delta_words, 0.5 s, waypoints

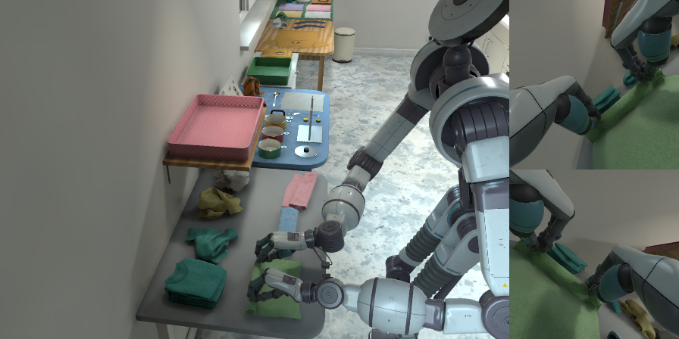R 14 1096 1085, -65 75 11, -76 -65 -6, 0, tips 22 51 154, 30 64 155, 6 64 156. L -6 1100 924, -65 76 9, 71 64 -29, 0, tips 20 -50 153, 30 -62 155, 6 -64 155. Base. Camera 1892, -1 56 83, 100 1 0

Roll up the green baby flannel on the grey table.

R right 16 down 7 near 3t500511496i499495498m500495498 L right 15 down 7 near 2t502492497i500506497m500502499 B500500500
